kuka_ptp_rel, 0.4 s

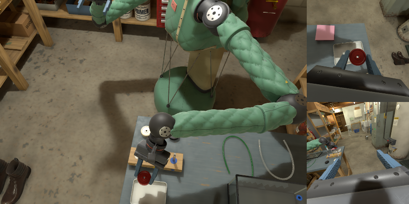R joints 51 24 -27 139 -132 75 23, 622 3 1129, 63 76 -17, 77 -64 4, 110. L joints 49 86 -44 108 -123 74 57, 730 716 915, 52 35 -78, 55 -83 0, 49. Torso joints 499. Camera 822 957 1742, -27 -51 -82, -88 47 0

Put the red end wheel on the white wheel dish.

L: PTP_REL {A1 -2.07, A2 -0.34, A3 -2.32, A4 -3.77, A5 -2.45, A6 -3.81, A7 2.15}
L: GRIP(39.1)
